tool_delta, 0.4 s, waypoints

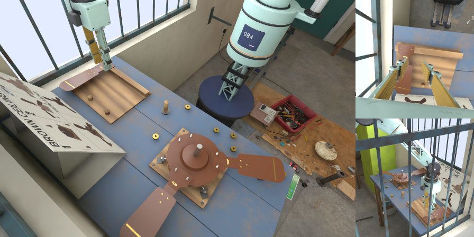R -257 514 639, 2 100 -1, 78 -2 -63, 52. Camera 610, 10 81 58, 99 -12 0

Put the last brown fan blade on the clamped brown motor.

R500457515502499500500
